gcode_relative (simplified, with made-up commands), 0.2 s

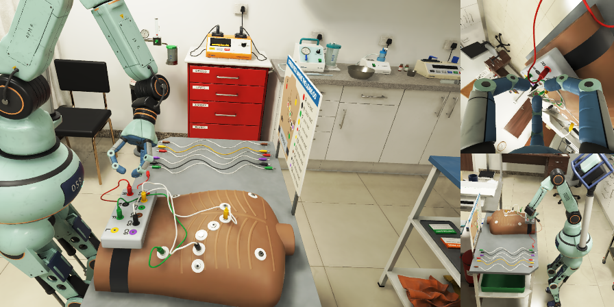R 319 -168 166, -12 -71 -69, 94 15 -32, 26, tips 0 -21 133, 18 11 132, -18 10 132. Base. Camera 538 -828 631, 5 86 -50, 100 -2 6

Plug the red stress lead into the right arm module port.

G91 G1 X-0.2 Y29.0 Z13.9 A8.6 B0.3 C2.8 S25.9
